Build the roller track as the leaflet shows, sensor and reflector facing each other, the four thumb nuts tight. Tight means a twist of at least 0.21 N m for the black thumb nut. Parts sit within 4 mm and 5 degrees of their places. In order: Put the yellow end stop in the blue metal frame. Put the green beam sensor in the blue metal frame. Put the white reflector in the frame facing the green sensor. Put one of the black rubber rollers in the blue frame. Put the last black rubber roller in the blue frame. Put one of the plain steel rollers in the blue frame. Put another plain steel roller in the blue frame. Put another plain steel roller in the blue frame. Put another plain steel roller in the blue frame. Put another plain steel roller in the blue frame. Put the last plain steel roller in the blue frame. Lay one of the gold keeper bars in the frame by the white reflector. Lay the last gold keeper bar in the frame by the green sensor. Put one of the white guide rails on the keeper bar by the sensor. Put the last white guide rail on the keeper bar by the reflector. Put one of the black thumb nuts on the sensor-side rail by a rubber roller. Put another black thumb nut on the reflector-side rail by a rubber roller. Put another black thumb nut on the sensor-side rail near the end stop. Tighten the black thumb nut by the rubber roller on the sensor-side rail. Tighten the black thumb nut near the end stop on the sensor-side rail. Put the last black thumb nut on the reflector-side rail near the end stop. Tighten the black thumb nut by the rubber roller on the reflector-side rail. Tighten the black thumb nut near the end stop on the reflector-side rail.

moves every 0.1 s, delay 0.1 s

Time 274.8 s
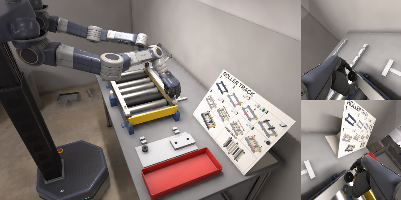C538 R528669478500600500577500436032t515514624i515579625m506544574r490540566l479539559e459602433 L492669567501600500495500400024t515481625i515427626m506457574r490460566l479461559e413615559

Lt500495500i500507500
Lt500495500i500502500
Lt500495500
Lt500495500i500501499
Lt501491498i502514497m500500499
Lt502481494i504525492m500500497r500500497l501499498
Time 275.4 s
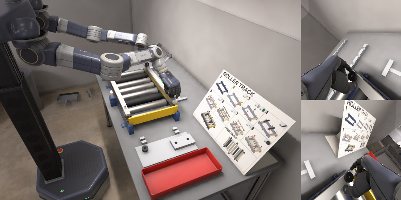C538 R528669478500600500577500436032t515514624i515579625m506544574r490540566l479539559e459602433 L492669567501600500495500400015t515474625i515431626m506457574r490460566l479461559e413615559

Lt503471489i506533487
Lt503469488i506533486m500500497r500500497l501500497
Lt503468487i507534485m500500497r500500497l500500498
Lm500500497r500500497l500500498
Lm500500497r500500497l500500498
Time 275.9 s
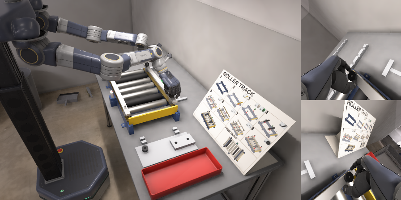C538 R528669478500600500577500436032t515514624i515579625m506544574r490540566l479539559e459602434 L491670567500600500495500400013t516473624i515434625m507457569r490460561l479460556e412615559

L499499500500503500500m500500497r500500497l500499498
L499499500500511500500
L499499500500517500500m500500497r500499498l500499498e490505519
L500499500500520500500
L500499499500521499500
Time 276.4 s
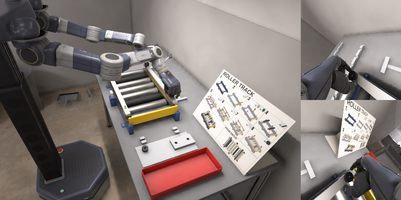C538 R528669478500600500577500436032t515514624i515579625m506544574r490540566l479539559e459602434 L491670567500600500478500402012t518473624i515434625m507456565r490459558l479459553e410617564

L501499499499520499500t499469487m500499499r499499499l500499498
L501499499499520500500
L501499498500521500500
L501498498500518499500t497469488m500499499r500499499
L501498498499510499500
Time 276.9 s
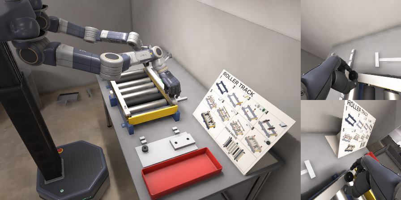C538 R528669478500600500577500436032t515514624i515579625m506544574r490540566l479539559e459602434 L491670568500600500443500418012t519472624i515434625m507455563r490458556l478458551e401622574

hold
L502499497500502499500
hold
Lt496469488r500499500
L502499497499505500500
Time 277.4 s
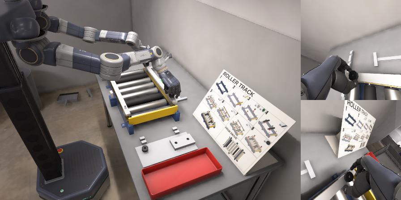C538 R528669478500600500577500436032t515514624i515579625m506544574r490540566l479539559e459602434 L491670568500600500441501419013t519472624i515434625m507455562r490458556l478458551e401622575

L502499496499512500500
L501499496500518499500e491501512
L500499497500521499500
L499498499500521500500t496469487
L499499499500520500500
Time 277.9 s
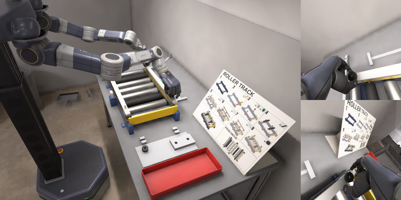C538 R528669478500600500577500436032t515514624i515579625m506544574r490540566l479539559e459602434 L492670568500600500423500437012t519472624i515434625m507455562r490457556l478458551e397623579

L499499499499520500500
L499499499499520500500t494470488i507534484
L499499499500517500500
L498498498500510499500
Lt491470487
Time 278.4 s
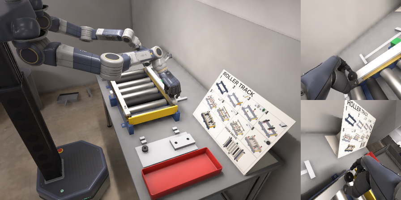C538 R528669478500600500577500436032t515514624i515579625m506544574r490540566l479539559e459602433 L492670568500600500407500464012t521472624i515434625m507455562r490457556l478458551e392624584

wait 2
Lt495482494i504522492
Lt499497499i501504499
Lt500501500i500499500
L499498499t499503500i500498500
Lt499504500i500498500
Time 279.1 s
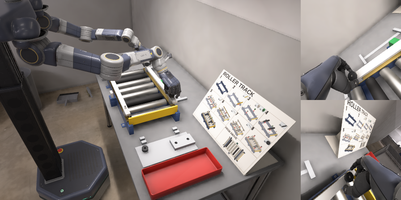C538 R528669478500600500577500436032t515514624i515579625m506544574r490540566l479539559e459602433 L491669567501600500406501466015t521473624i514431626m507455562r490457556l478458551e391624584

L499499500500500501500t498507500i500496500m500501502r500501501l500501501
Lt497512500i501488499m500501505r500500503
Lt496510501i501491500m500501506r500501504l500501504
Lt496506501i500495500m500500506r500501503l501503505
R498497500 L498498500t497502500m500500506r500503504l501501506
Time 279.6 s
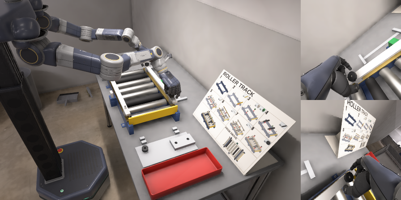C538 R528669478500600500577500436032t515514624i515579625m506544574r490540566l479539559e459602433 L492669567500600500406500466033t517486625i515420626m507456569r490458560l478460554e391624584

R498484498500499500500 L498492500i500501500m500500505r500502504e502494502
R497474495500497500500 L498485500r500502503l500499503e503491504
R493481486500490500500 L495481499r500500502l500500502
R487495477500484500500e492495458 L490482496500499500500r500500502
R485503472500481500500e488498454 L482486492500497500500
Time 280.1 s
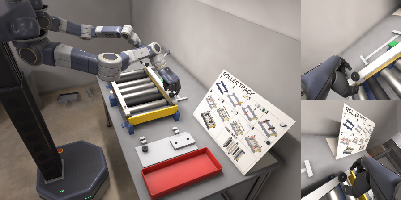C538 R526662474500600500583500445032t515514624i515579625m506544574r490540566l479539559e459599427 L490663567500600500406500466032t515486624i515421626m507456574r490460564l478461559e392621586

R485506472500481500500e484502456 L475492490500495500500r500499501
R485506474501481500500e482502459 L472498490500495500500
R485506474500481500500 L471500490500495500500
R485506474500481500500 L470500490500495500500
R485507474500481500500 L471499490500495501500
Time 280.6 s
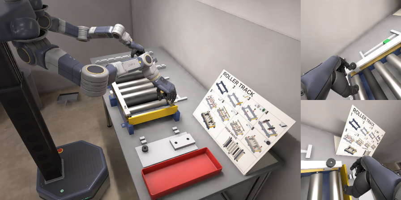C538 R518666458500600500598500481032t515514624i515579625m506544574r490540566l479539559e447599398 L475660561501600500410501457032t515486624i515421626m507456574r490460566l478461560e384626589

R485506473500481500500 L471500489500495501500
R485506473500481501500e474496470 L471500489500495500500e490507501
R485506474501481501500e475493474 L471499490500495500500
R485506474501481500500e475494477 L471499490500495501500
R485506473500481500500e475493479 L471500490500495501500
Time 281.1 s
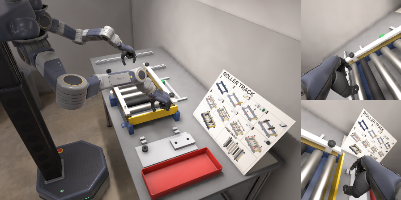C538 R510669443500600500598500517032t515514624i515579625m506544574r490540566l479539559e433597382 L460660555501600500414501448032t515486624i515421626m507456574r490460566l478461560e377631589

R485506473500481500500e477491482 L471500489500495501500
R485506474500481500500 L471499490500495501500
R485506473500480500500 L471499490500495500500
R486506473500480500500 L471500490500495500500
R486507474500481500500 L471500490500495501500
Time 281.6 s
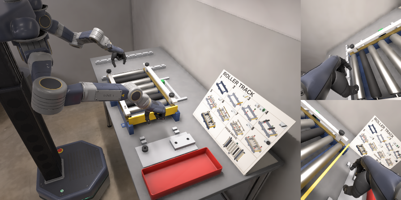C538 R503673428500600500586500551032t515514624i515579625m506544574r490540566l479539559e420595373 L445660549501600500420501440032t515486624i515421626m507456574r490460566l478461560e372636587

R485507475500481500500 L473500490500496501500e495506497
R485506475500480500500 L475500491500496500500e496505498
R485505475500480500500 L476502492500496500500e495506496
R485506475500480500500 L479505493500496501500e494507495
R486508477500482500500 L486510496e492506497
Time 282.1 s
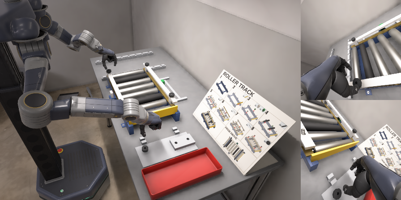C538 R496677414500600500562500578032t515514624i515579625m506544574r490540566l479539559e410606371 L432661543501600500425501434032t515486624i515421626m507456574r490460566l478461560e369640584

R488510480500485500500 L492514498500499500500e491505499
R492516486499489500500 L496515500
R494520492499493500500 L498514500
R496514496 L499508501
R498504499500499500500 L499502501
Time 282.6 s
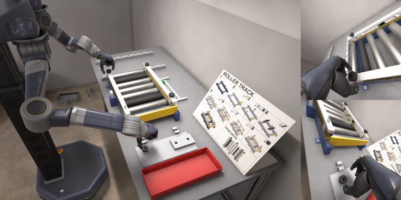C538 R492685407500600500548500588032t515514624i515579625m506544574r490540566l479539559e410612373 L430668542501600500425500433032t515486624i515421626m507456574r490460566l478461560e365642584

hold
R499499501
R499501500t500504501i500496501
R499507500t500505501 L499500500
R499514501t500505500i500495500
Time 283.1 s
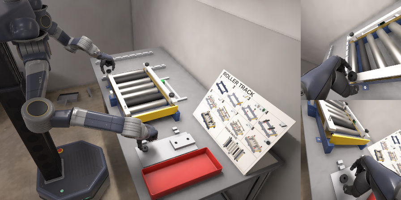C538 R492687407500600500547500588028t515517625i515577626m506544574r490540566l479539559e410614373 L430668543501600500425500433032t515486624i515421626m507456574r490460566l478461560e364642584

R499517501t500505500i500494500e504508505
R499516501t500504500i500494500e504506504
R499514501499500499500t500504500i500494500
R499511500t500504500i500493500
R498506500t500505500i500494500
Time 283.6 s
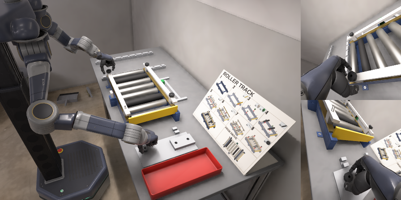C538 R492695407500600500547500588018t515523625i515568626m506543574r490540566l479539559e411618376 L430668543501600500425500433032t515486624i515421626m507456574r490460566l478461560e364642584

R498501501500500500500t500505500i500493500
Rt500503499i500495499
R499500500t501507498i501491497m500500498r500501498l500500499
Rt501512497i502488496m500500497r500500497l500500497
Rm500500497
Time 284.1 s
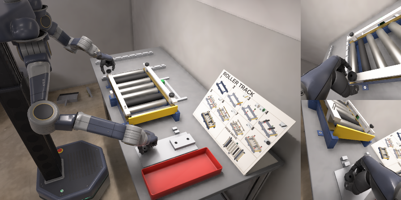C538 R492696407500600500547500588015t515524624i515565625m506544572r490540564l479540558e411618376 L430668543501600500425500433032t515486624i515421626m507456574r490460566l478461560e364642584

Rt502513497i502489497m500500497r500500497l501500497
Rm500500497r500500497
R500499501m500500497r500500497l500501498
Rm500500497r500500497l500500498
hold
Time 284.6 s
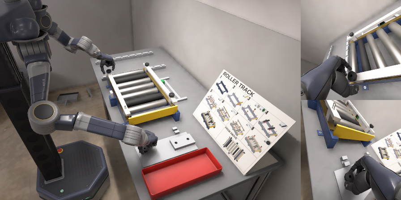C538 R492696407500600500547500588015t515525624i516565625m506544567r491540559l479540554e411618376 L430668543501600500425500433032t515486624i515421626m507456574r490460566l478461560e364642584

Rm500500497r500501497l500501498
hold
hold
R499485501m500501498r499501499l500501499
R497470503500498500500
R494459510500495500500e498478490
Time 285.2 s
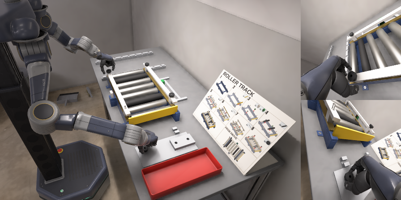C538 R493692407500600500547500588015t515525624i516565625m506544563r490541557l478542552e410615374 L430668542501600500425500433032t515486624i515421626m507456574r490460566l478461560e364642584

R490456518500491500500r500502499e499475490
R485460526500487500500e500477492
R482467531500484500500
R481474534500482500500
R481480535500482500500
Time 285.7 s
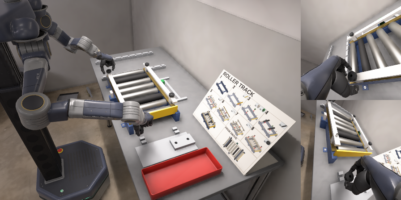C538 R487673417500600499529501596014t516525624i516565625m506545563r490543556l478542551e410606371 L430668543501600500425500433032t515486624i515421626m507456574r490460566l478461560e364642584

R481485534500482501500e512494503
R481488534501482501500e514494504
R481489535501482500500e516494505
R481489535500482500500e517495506
R482490533500483500500e517496507
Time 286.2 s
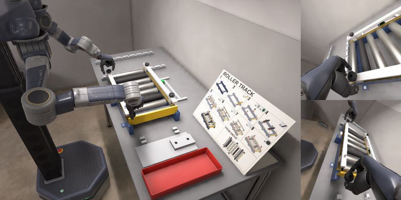C538 R476665436500600500496500600014t516525624i516565625m506545563r490543556l478542551e415602372 L430668543501600500425500433032t515486624i515421626m507456574r490460566l478461560e364642584

R483491530500484500500e517497508
R485492526500486500500e516498508
R487495523500488500500e515499508
R491502517501492500500e511503507
R493508511501495501500e508505506
